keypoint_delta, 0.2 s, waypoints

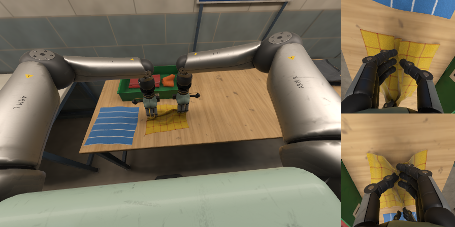R 69 583 435, 1 100 -7, 10 -7 -99, 0, tips 0 -7 142, 23 5 144, 0 10 146, -23 5 144. L -114 591 414, 0 100 -7, -14 7 99, 5, tips 0 12 145, 23 -11 147, 0 -11 147, -23 -11 147. Base. Head -5 55. Camera 657, 0 82 57, 100 0 0

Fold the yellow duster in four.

R500500500t500505498i500500500m500494498r500500501 L503507498499500510501500500t500504500i500496500m500497500r500497500 B500500500
